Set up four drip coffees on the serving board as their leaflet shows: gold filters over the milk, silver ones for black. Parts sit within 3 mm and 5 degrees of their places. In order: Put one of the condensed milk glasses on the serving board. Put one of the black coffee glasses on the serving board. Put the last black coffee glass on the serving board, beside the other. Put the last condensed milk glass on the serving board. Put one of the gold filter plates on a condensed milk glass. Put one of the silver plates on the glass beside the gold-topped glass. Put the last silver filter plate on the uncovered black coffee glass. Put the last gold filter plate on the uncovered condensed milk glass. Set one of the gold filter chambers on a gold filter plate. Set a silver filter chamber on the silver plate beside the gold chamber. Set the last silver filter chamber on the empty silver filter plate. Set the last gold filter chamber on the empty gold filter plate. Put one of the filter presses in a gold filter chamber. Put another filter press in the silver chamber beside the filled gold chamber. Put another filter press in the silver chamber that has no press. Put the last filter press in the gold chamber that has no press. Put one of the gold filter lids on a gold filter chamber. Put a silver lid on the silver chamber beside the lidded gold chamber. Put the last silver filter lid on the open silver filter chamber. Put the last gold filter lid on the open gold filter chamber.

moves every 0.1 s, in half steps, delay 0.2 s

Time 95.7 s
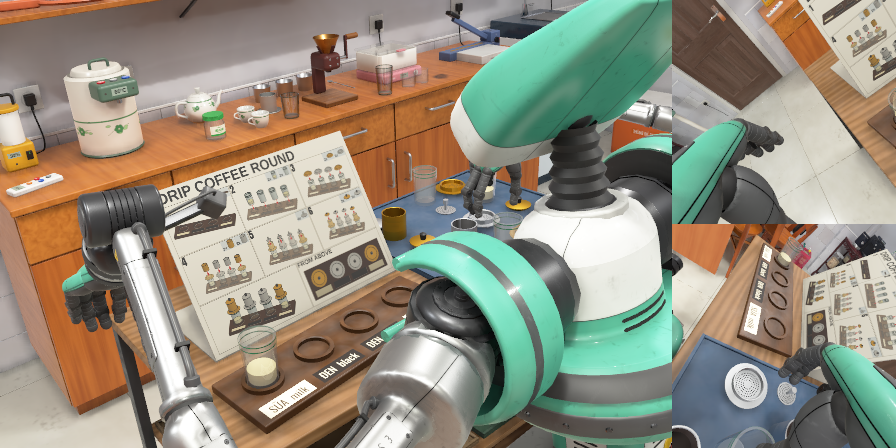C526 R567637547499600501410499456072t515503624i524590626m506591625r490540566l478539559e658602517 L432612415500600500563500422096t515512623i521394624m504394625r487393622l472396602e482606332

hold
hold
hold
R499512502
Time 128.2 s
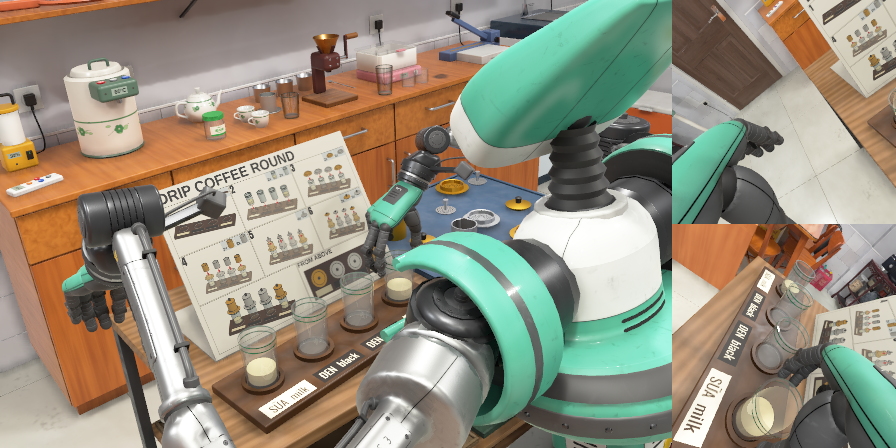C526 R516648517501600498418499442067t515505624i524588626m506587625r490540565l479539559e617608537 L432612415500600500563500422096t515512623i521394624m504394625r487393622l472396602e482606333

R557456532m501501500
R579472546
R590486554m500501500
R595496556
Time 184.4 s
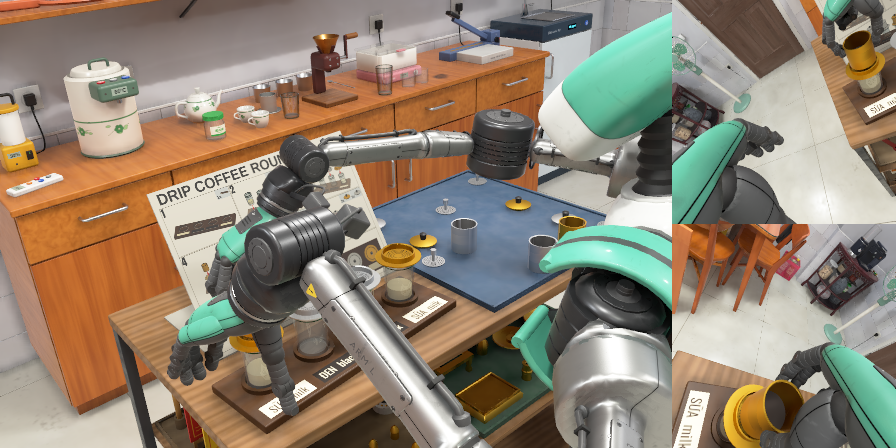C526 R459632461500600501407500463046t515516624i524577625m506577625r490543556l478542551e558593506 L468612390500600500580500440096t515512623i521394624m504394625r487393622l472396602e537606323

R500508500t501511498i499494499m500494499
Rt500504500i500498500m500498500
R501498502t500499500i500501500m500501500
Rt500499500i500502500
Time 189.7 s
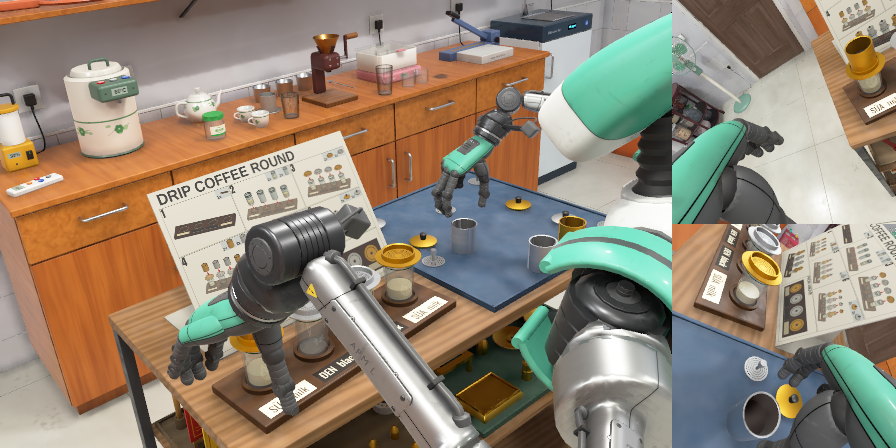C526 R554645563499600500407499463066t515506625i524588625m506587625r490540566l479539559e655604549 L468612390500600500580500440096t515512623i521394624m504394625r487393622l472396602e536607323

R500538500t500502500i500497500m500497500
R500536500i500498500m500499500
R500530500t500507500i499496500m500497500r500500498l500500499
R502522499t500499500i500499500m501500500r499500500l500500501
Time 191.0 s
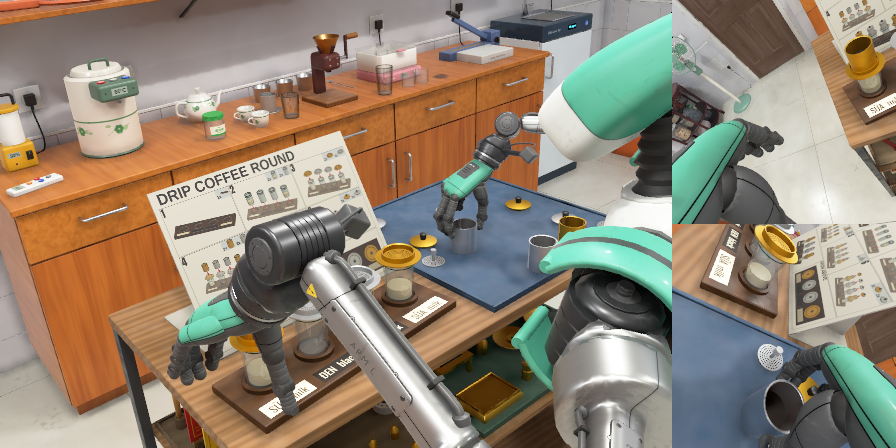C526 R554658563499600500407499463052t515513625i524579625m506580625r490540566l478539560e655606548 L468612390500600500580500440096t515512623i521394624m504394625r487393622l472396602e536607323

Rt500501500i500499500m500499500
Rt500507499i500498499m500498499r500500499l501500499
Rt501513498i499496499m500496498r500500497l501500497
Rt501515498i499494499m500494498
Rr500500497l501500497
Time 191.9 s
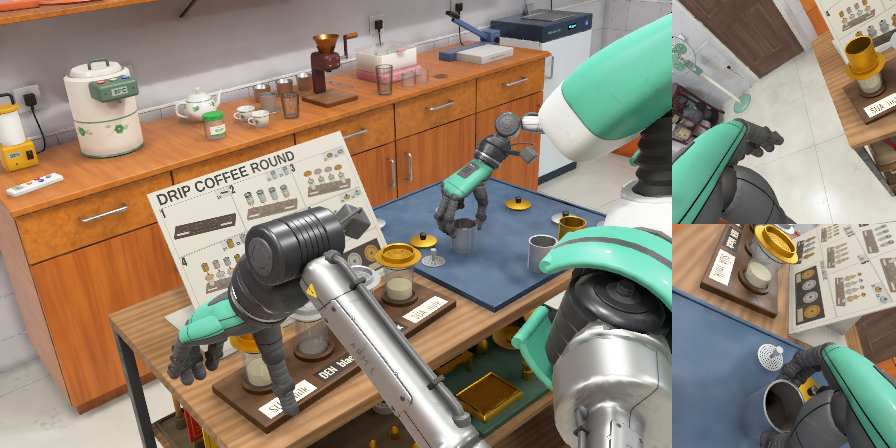C526 R554658563499600500407499463046t515515624i524577625m506577625r490540561l479540555e655606548 L468612390500600500580500440096t515512623i521394624m504394625r487393622l472396602e536607323

R499476498r500501497l500500498
R499452496500498500500
R493428491500496500500r500501498l500501498
R485414485500492500500
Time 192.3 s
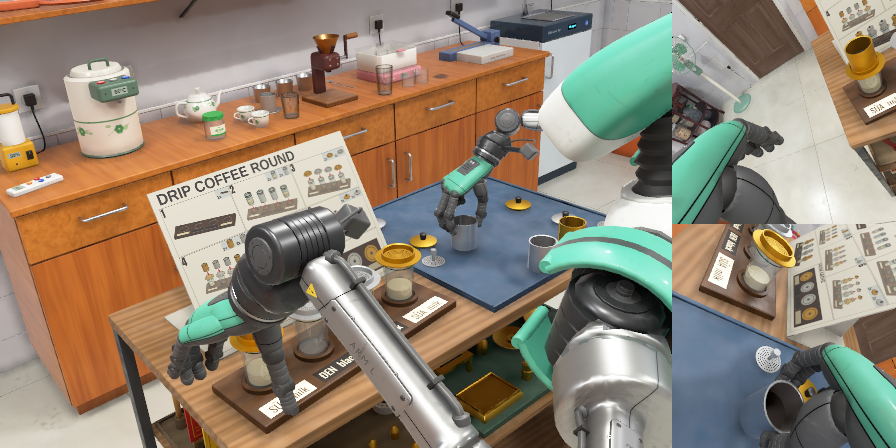C526 R553655563499600500407499463046t515515624i524576625m506577625r490541558l479540553e655606548 L468612390500600500580500440096t515512623i521394624m504394625r487393622l472396602e536607323

R473410472500490500500e468482513
R461414457499488498500i499493499r499501499l500501499
R449428444499486498500
R440444434500486500500
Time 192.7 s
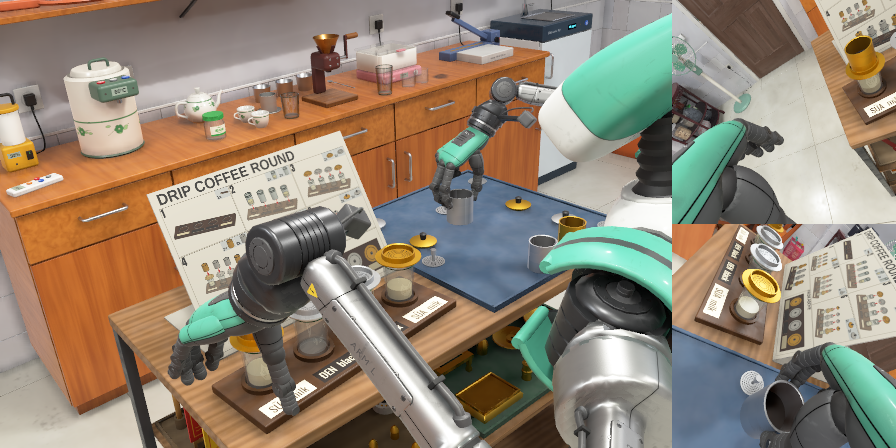C526 R550637559499600501410499457046t515515624i524576625m506577625r490541557l478541551e652603550 L468612390500600500580500440096t515512623i521394624m504394625r487393622l472396602e536607323

R434460427500486500500
R432472421500484500500
R430484420500482500500
R430490420500484500500
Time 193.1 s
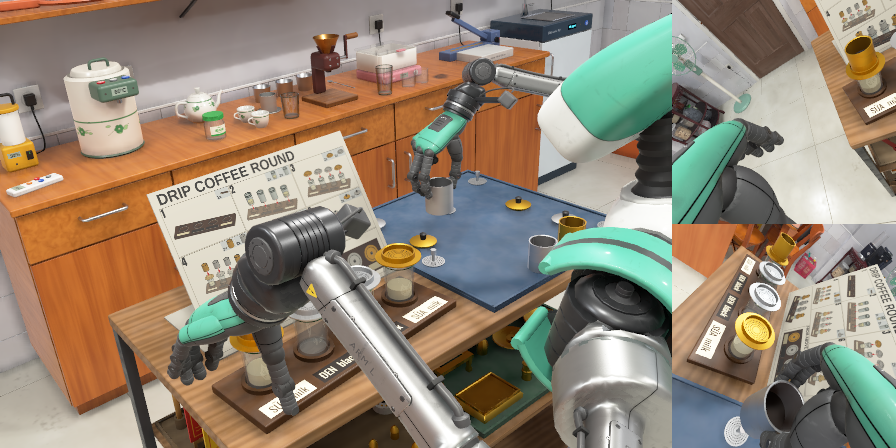C526 R537626545500600501415500448046t515515624i524576625m506577625r490542556l478541551e639601553 L468612390500600500580500440096t515512623i521394624m504394625r487393622l472396602e536607323

R428496421500484500500e422488497
R428498421501482502500
R430498420499482502500
R430502420498484501500
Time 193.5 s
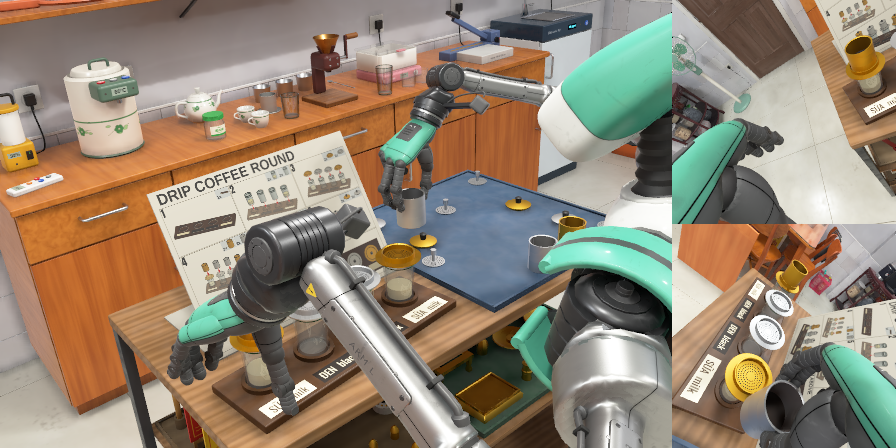C526 R522625528500600501422501438046t515515624i524576625m506577625r490542556l478541551e621599554 L468611390500600500580500440096t515512623i521394624m504394625r487393622l472396602e536607323

R428500421501484502500
R427500419501484502500e410490467
R429498418501484502500e414488462
R430498420501486502500e417490455
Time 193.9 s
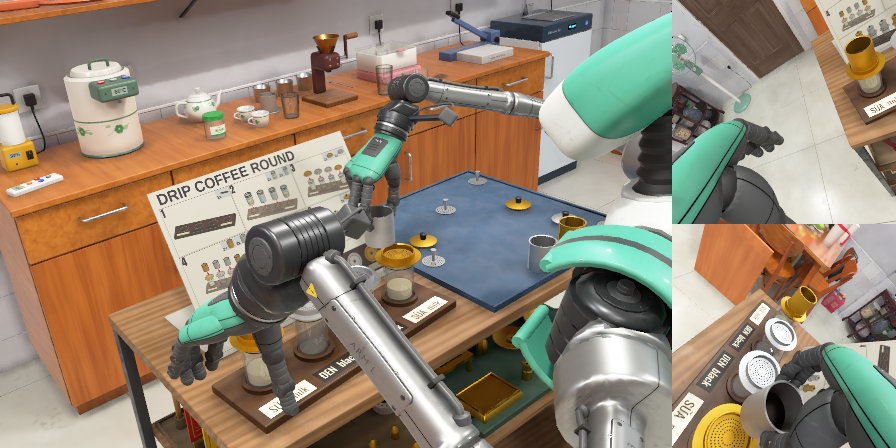C526 R507625511500600500430500428046t515515624i524576625m506577625r490542556l478541551e603598550 L468612390500600500580500440096t515512623i521394624m504394625r487393622l472396602e537606323

R430500420501486502500e416492447
R430498422501488502500e421492441
R436500427501490502500e429494439
R442500435500492500500e437494439
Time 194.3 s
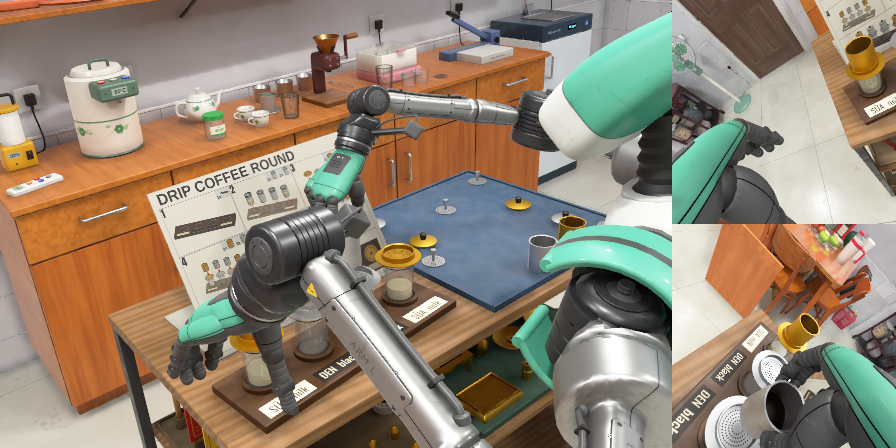C526 R492625494500600500438500421046t515515624i524576625m506577625r490542556l478541551e584596541 L468611390500600500580500440096t515512623i521394624m504394625r487393622l472396602e537606323

R452500447501494502500e449496446
R464502460501496502500e465498458
R479500479
hold
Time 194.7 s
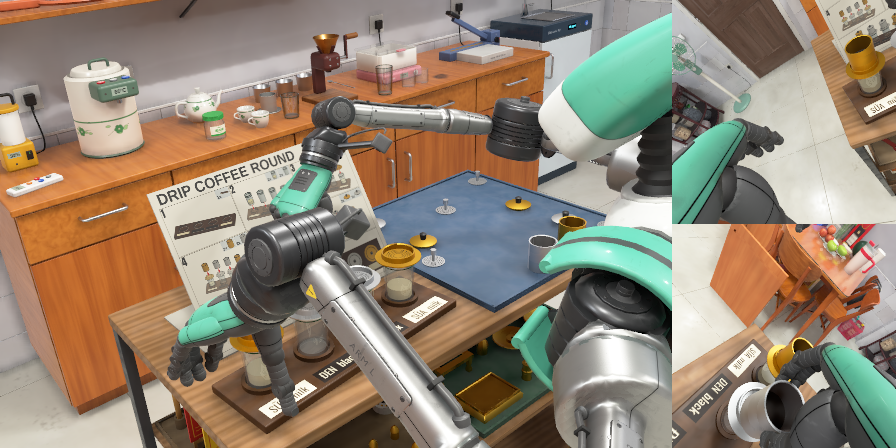C526 R480625481500600501443501418046t515515624i524576625m506577625r490542556l478541551e570595528 L468612390500600500580500440096t515512623i521394624m504394625r487393622l472396602e537606323

hold
hold
hold
hold
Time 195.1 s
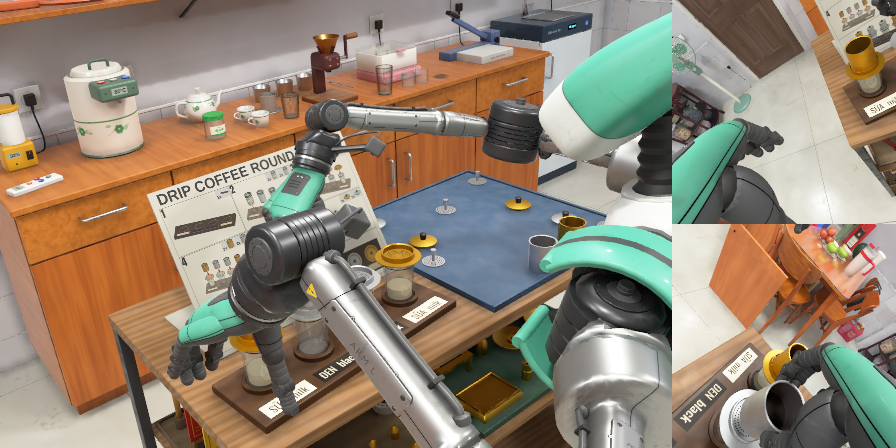C526 R478625479500600501443500418046t515515624i524576625m506577625r490542556l478541551e568594525 L468612390500600500580500440096t515512623i521394624m504394625r487393622l472396602e537606323

R500514500
R500528500
R500532500
R500526500
R500520500
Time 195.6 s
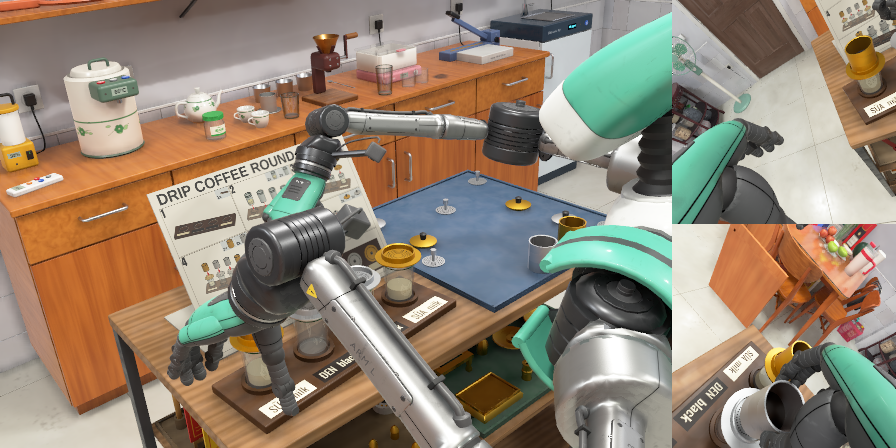C526 R478628479500600501443500418046t515515624i524576625m506577625r490542556l478541551e568596525 L468612390500600500580500440096t515512623i521394624m504394625r487393622l472396602e537606323

R500514500
R500510500
R500508500t501511499i499494500m500494499r500501500
Rt500504500i500498500m500498500
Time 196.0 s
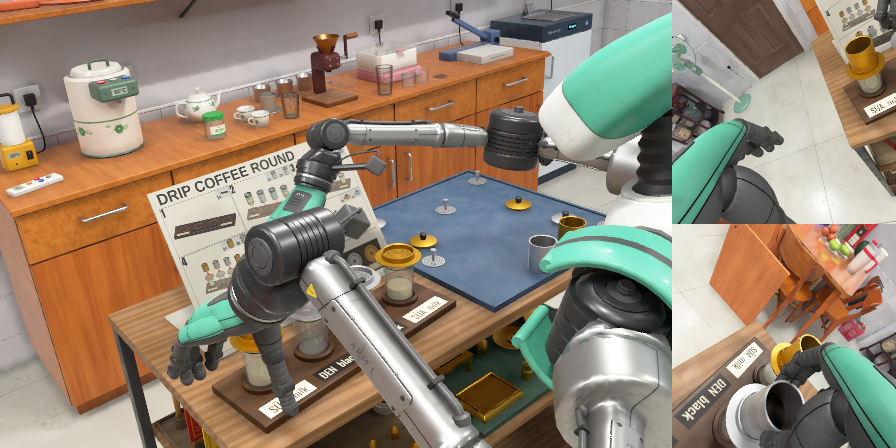C526 R478633479500600501443500418046t515515624i524576625m506577625r490542556l478541551e568598526 L468612390500600500580500440096t515512623i521394624m504394625r487393622l472396602e537606323

R502498499t500499500i500501500m500501500r500499500
Rt500499500r500499500
Rt500499500i500502500m500502500
Rt500498500i500502500m500502500
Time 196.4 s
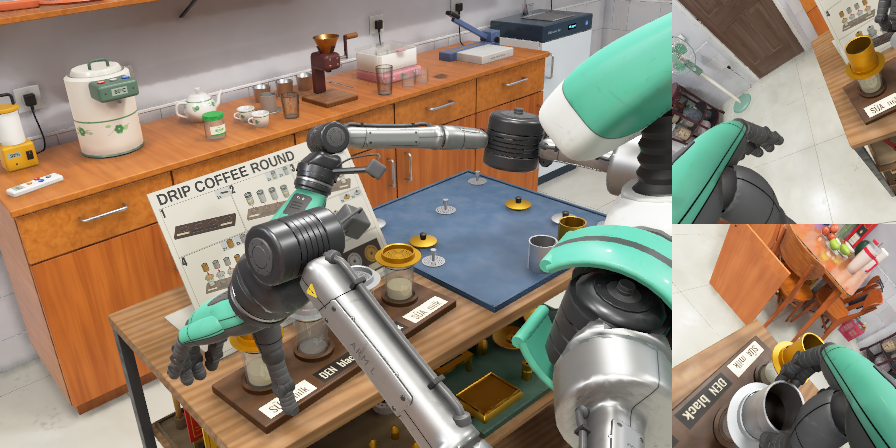C526 R478634479500600501443500418048t515514625i524577625m506578626r490542556l478541551e568599526 L468612390500600500580500440096t515512623i521394624m504394625r487393622l472396602e537606323

Rt500495500i500506500m500506500r500500501l500499501
Rt500494500i500507500m500507500r500499504l500499503
Rt500496500l501498506
Rr500499506
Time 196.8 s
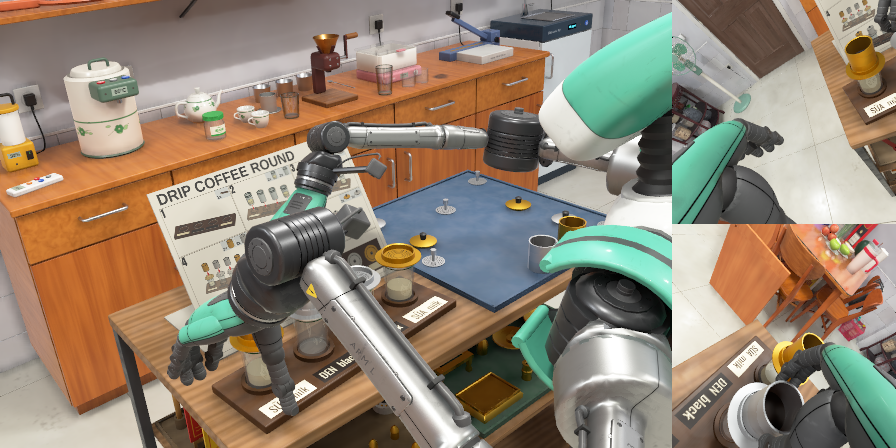C526 R478634479500600501443500418055t515511625i524581625m506581626r490541556l478541551e568599526 L468612390500600500580500440096t515512623i521394624m504394625r487393622l472396602e537606323

Rr500500505
Rr500500504l500500502
Rl500500502
Rr500500502
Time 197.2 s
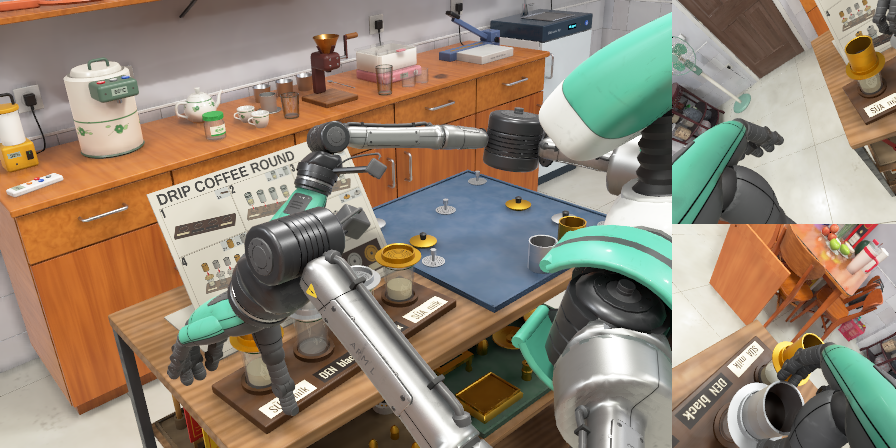C526 R478634479500600501443500418063t515507625i524586625m507586626r490540563l479539557e568599526 L468612390500600500580500440096t515512623i521394624m504394625r487393622l472396602e537606323

Rl501500502
R500496500
R501474502
R506450507
R530448527e524474526
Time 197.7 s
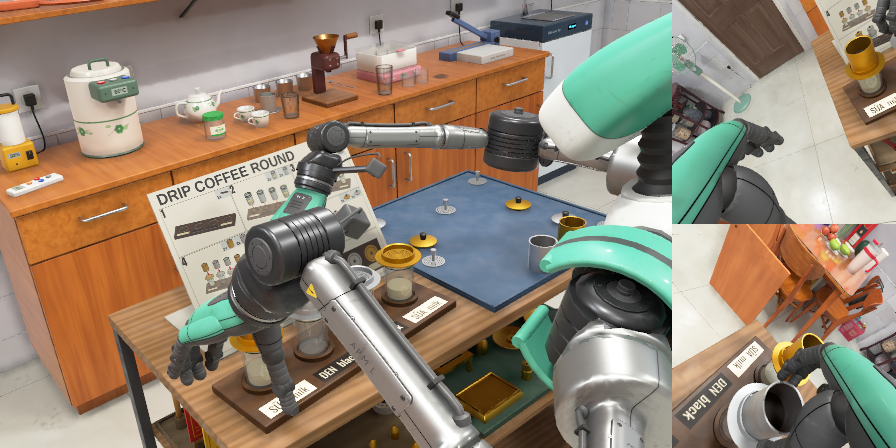C526 R478633479500600501443500418064t515507625i524586625m507586626r490540566l479539560e568599526 L468612390500600500580500440096t515512623i521394624m504394625r487393622l472396602e537606323

R556460553t500499500i500502500m500502500e546482553
R574476571e567496568
R582486579m500501500e578506570
R585492580e585510565
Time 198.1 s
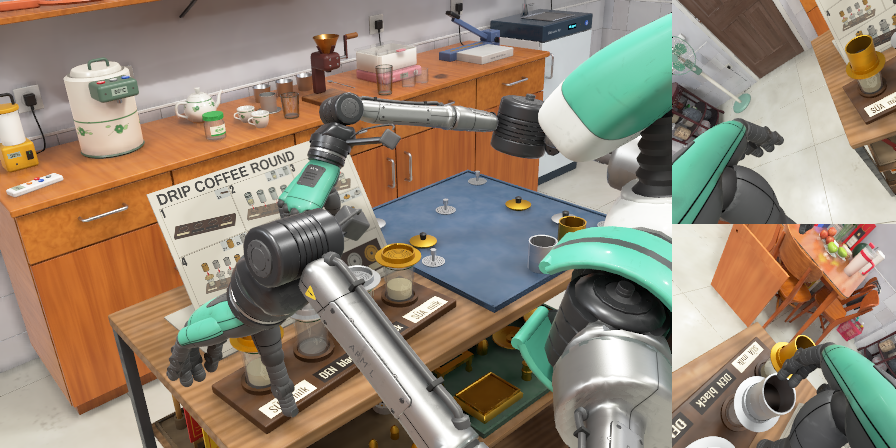C526 R486624487499600501443500418065t515507625i524587625m507587626r490540566l479539560e573595531 L468612390500600500580500440096t515512623i521394624m504394625r487393622l472396602e536607323

R587498579e587512559
R586500578e587512550
R586500578e587514542
R588500577e591512535
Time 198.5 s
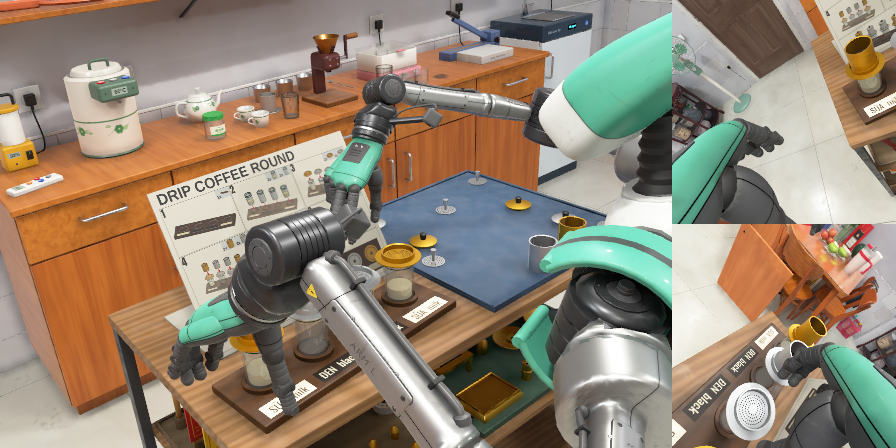C526 R503622503499600501443500418066t515506625i524587625m507588626r490540566l479539560e591596545 L468612390500600500580500440096t515512623i521394624m504394625r487393622l472396602e537606323

R590500575e591510528
R593500572e593510522
R594502569e594512515
R596500567e596508508
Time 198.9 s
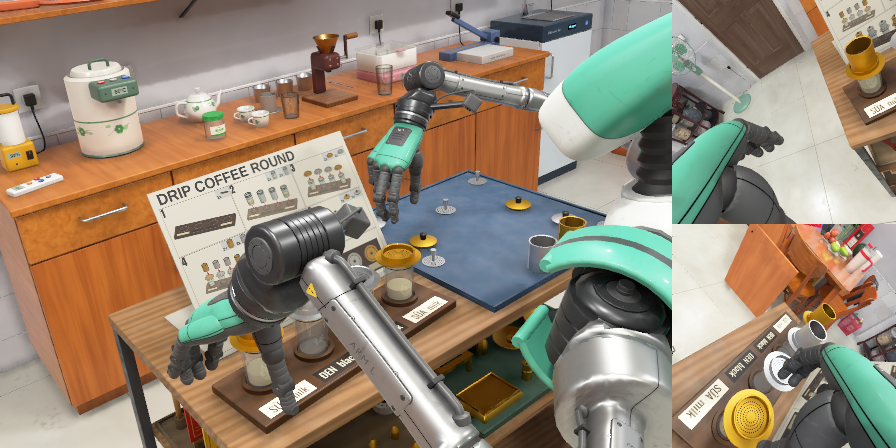C526 R522622519499600501443500418066t515506625i524587625m507588626r490540566l479539560e610599552 L468612390500600500580500440096t515512623i521394624m504394625r487393622l472396602e537606323

R596502562e594510503
R599500557e592504495
R604500552
R608500544
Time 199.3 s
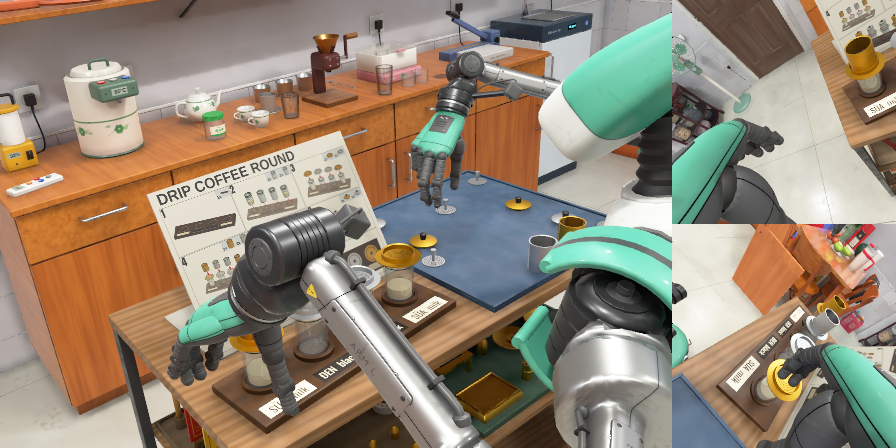C526 R541622532499600501443500418066t515506625i524587625m507588626r490540566l479539560e630601554 L468612390500600500580500440096t515512623i521394624m504394625r487393622l472396602e536607323

R612502535
R612500520
R612506508
R605530497498500499500
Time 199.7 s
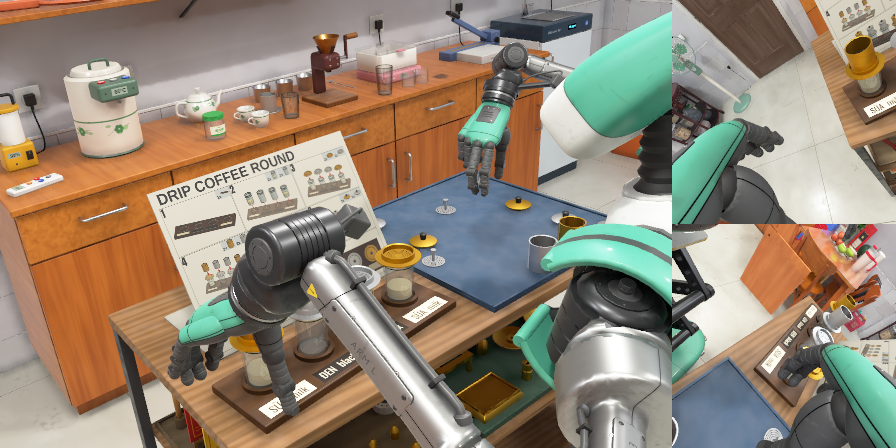C526 R564622540499600501443500418066t515506625i524587625m507588626r490540566l479539560e651601550 L468612390500600500580500440096t515512623i521394624m504394625r487393622l472396602e537606323

R591556491e588498442
R562576491e562504454
R534584497
R515576500
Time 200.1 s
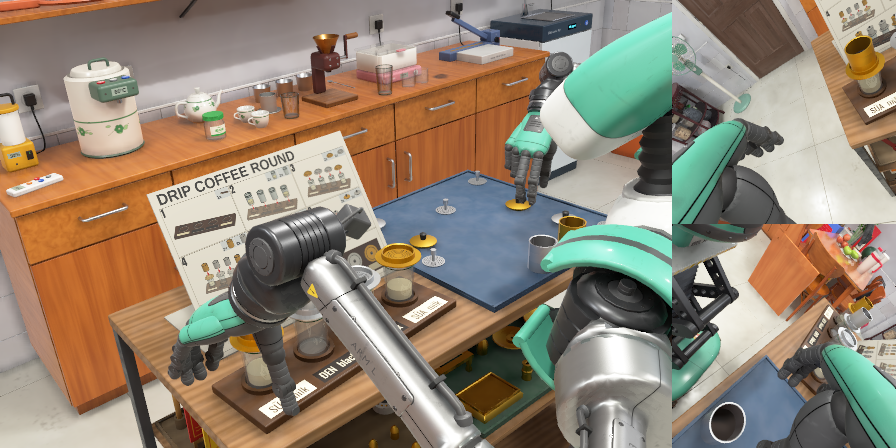C526 R584630540499600500443499418066t515506625i524587625m507588626r490540566l479539560e671600539 L468612390500600500580500440096t515512623i521394624m504394625r487393622l472396602e537606323

R508560498
R504532499
hold
hold
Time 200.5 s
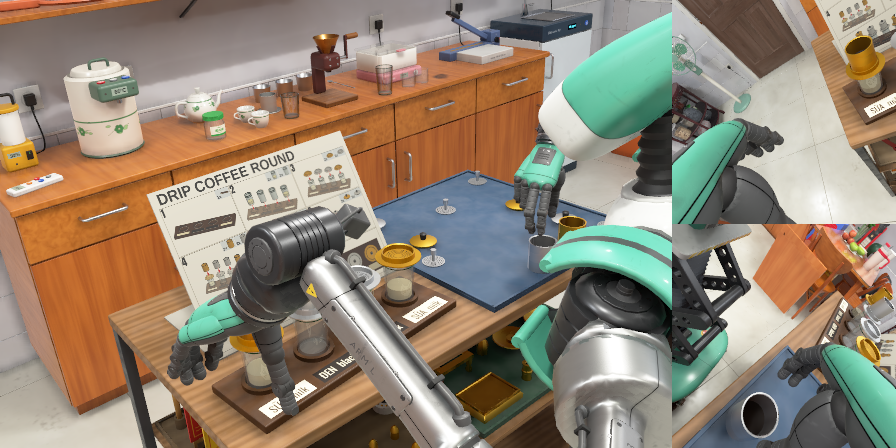C526 R587645539499600500443499418066t515506625i524587625m507588626r490540566l479539560e677601534 L468612390500600500580500440096t515512623i521394624m504394625r487393622l472396602e537606323

hold
R498514501
R498530501
R499540498
R499538498t500502500i500497500m500497500
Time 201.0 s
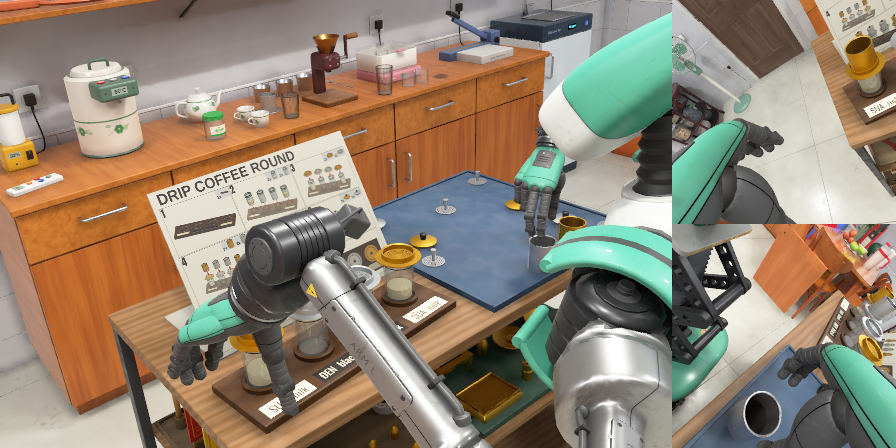C526 R587646539499600500443499418066t515506625i524587625m507588626r490540566l479539560e677601534 L468612390500600500580500440096t515512623i521394624m504394625r487393622l472396602e537606323

R500534500i499498500m500499500
R500528500t500507500i499496500m500496499r500500498l500500499
R502522499t500499500i500499500m500499500r500499500l500500499
R500514500t500505500i500496500m500496500r500500499
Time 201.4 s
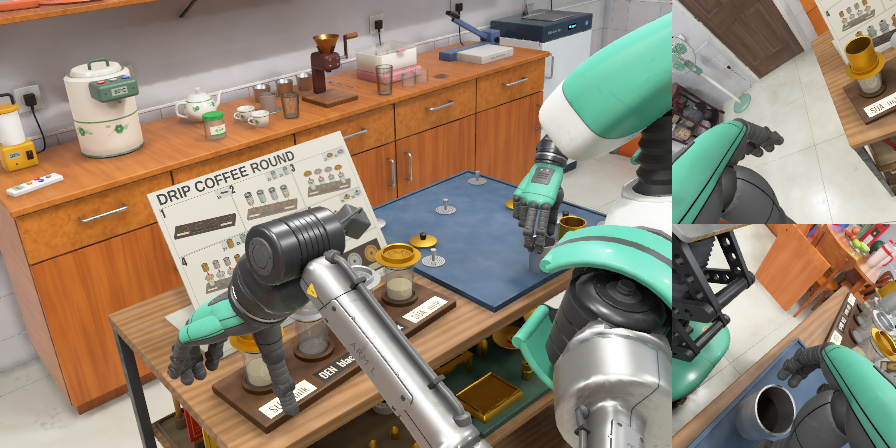C526 R587654539499600500443499418063t515507625i524586625m507586626r490540566l479539560e677601534 L468612390500600500580500440096t515512623i521394624m504394625r487393622l472396602e537606323

R500506500t499500500i500499500m500499500r500500501l500500501
hold
Rt500499500i500501500
Rt500502500i500497500m500497500
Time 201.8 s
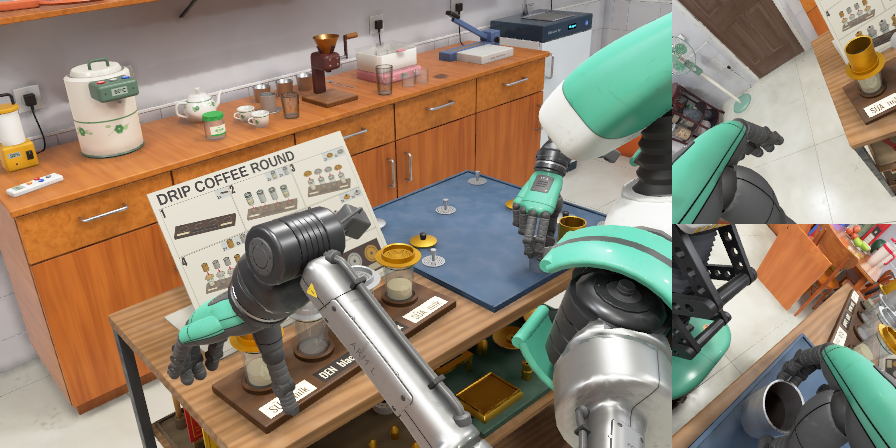C526 R587658539499600500443499418056t515511625i523582625m506583625r490540565l479539559e677601534 L468612390500600500580500440096t515512623i521394624m504394625r487393622l472396602e537606323

Rt500504500i500495500m500495500
Rt500504500i500495500m500495500
Rt500504500i500495500m500495500
Rt500504500i500495500m500495500
Rt500502500i500499500m500499500
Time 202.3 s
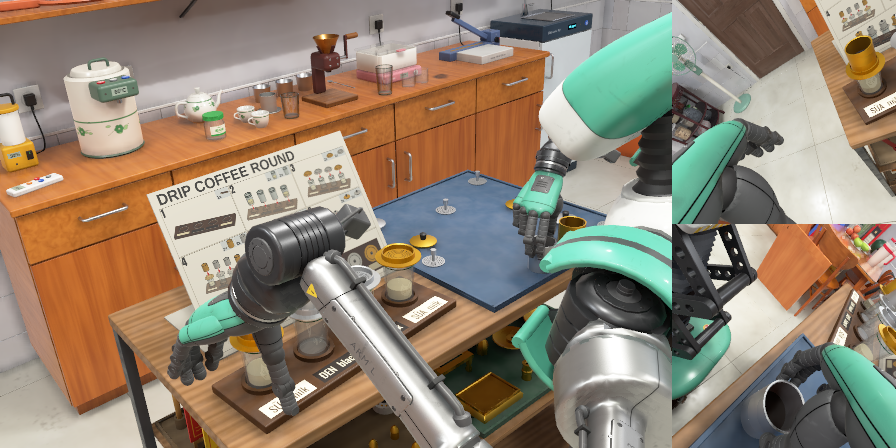C526 R587658539499600500443499418050t515514625i523579625m506579625r490540566l479539560e677601534 L468612390500600500580500440096t515512623i521394624m504394625r487393622l472396602e537606323

Rt501508499i500498500m500498499r500500498l500500498
Rt501514498i499495499m500496499r500500497l501500497
Rt501515498i499494499m500494499r500500497
Rt501515498i499491499m500492499r500500497l501501497
Rm500491498r500500497
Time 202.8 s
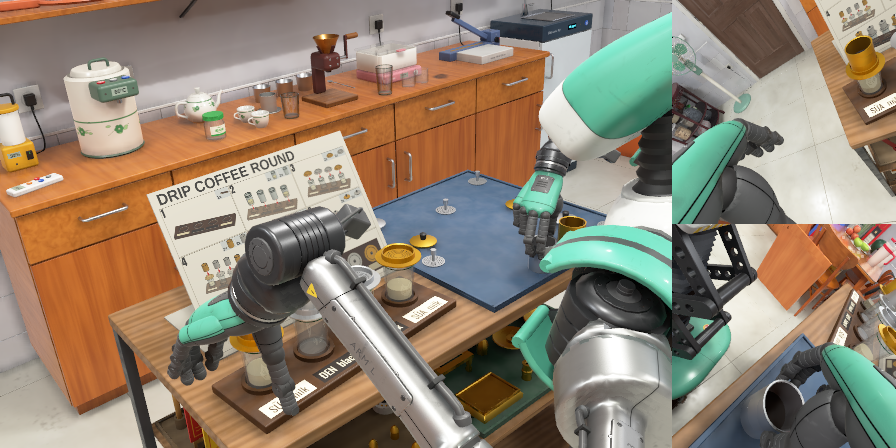C526 R587658539499600500443499418047t515516624i524577625m506577625r490540564l479539558e677601534 L468612390500600500580500440096t515512623i521394624m504394625r487393622l472396602e537606323

Rr500500497l500500498
Rm500492498r500500497l500500498
R500496500
R500474500r500501497l500501498
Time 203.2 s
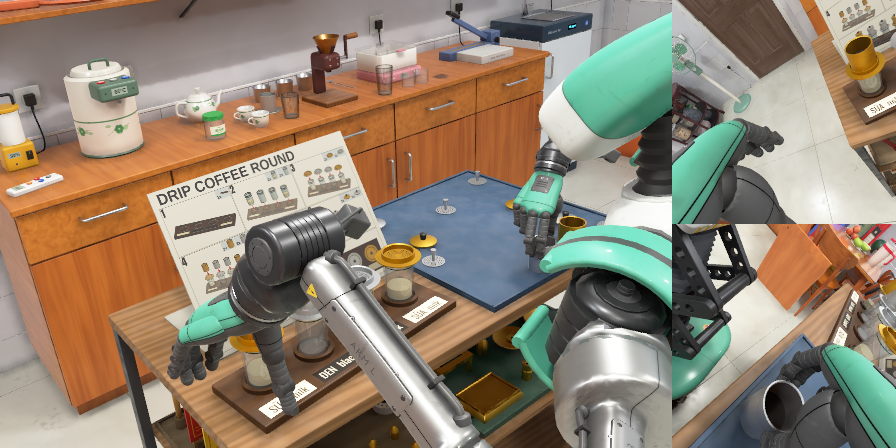C526 R587658539499600500443499418046t515515625i524577626m506577625r490540560l479540555e677601534 L468612390500600500580500440096t515512623i521394624m504394625r487393622l472396602e537606323

R498448499
R488422495
R476408488r500501499l500501499
R457406479
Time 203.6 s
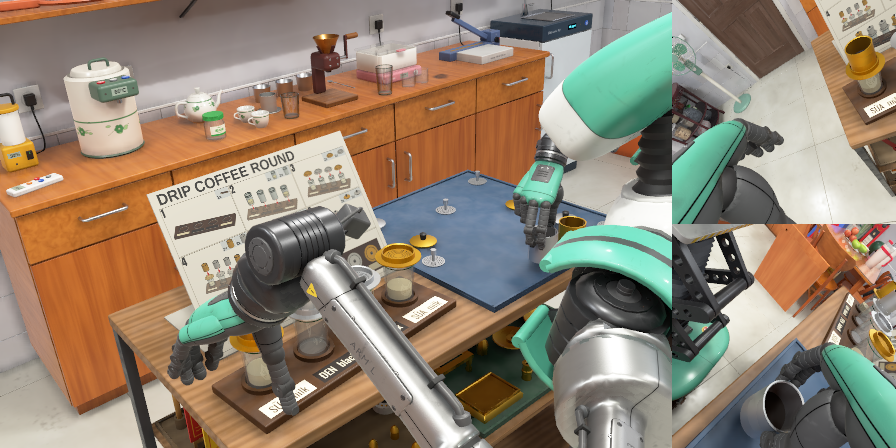C526 R587650539499600500443499418046t515515625i524577626m506577625r490541557l479541552e677600534 L468612390500600500580500440096t515512623i521394624m504394625r487393622l472396602e537606323

R438414472
R419432465r499501499l500500499
R410448459
R402466453
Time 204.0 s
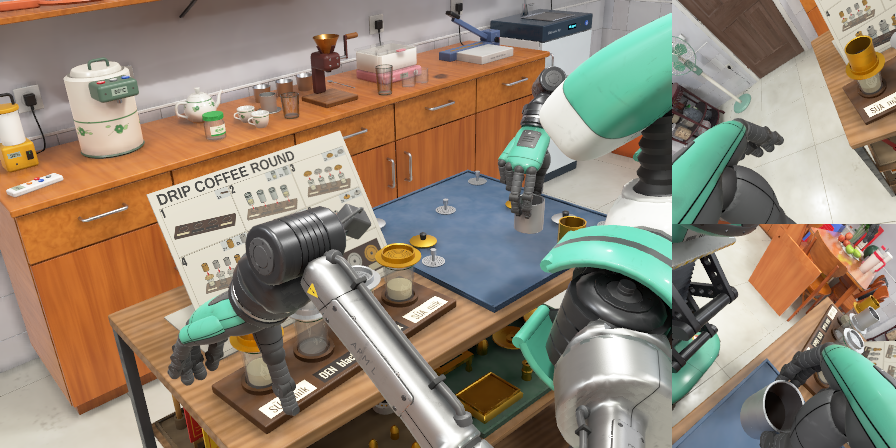C526 R577632534499600500443500418046t515515625i524577626m506577625r490541557l478542552e670601540 L468612390500600500580500440096t515512623i521394624m504394625r487393622l472396602e537606323

R397478452500500500500e394498542
R395488453
R395494453
R395500451501500502500
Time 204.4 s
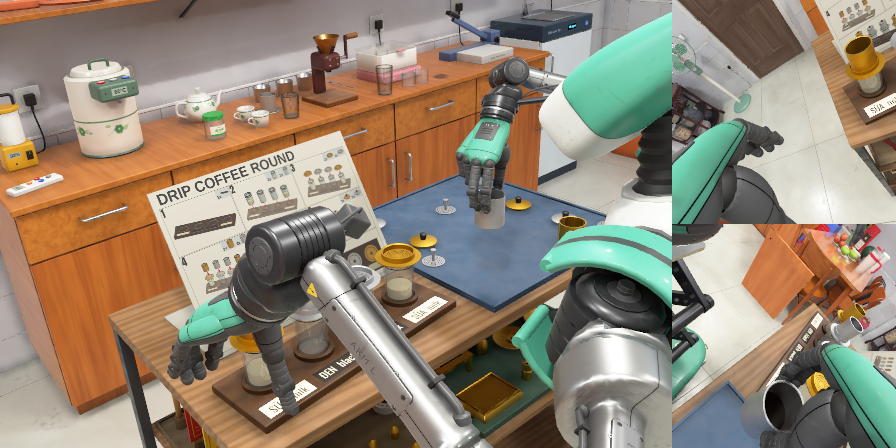C526 R556625525500600500443500418046t515515625i524577626m506577625r490542556l478541551e649602551 L468611390500600500580500440096t515512623i521394624m504394625r487393622l472396602e537606323

R395500451e391494506
R395500453e393490497
R397502452e395490488
R395502453e397490479
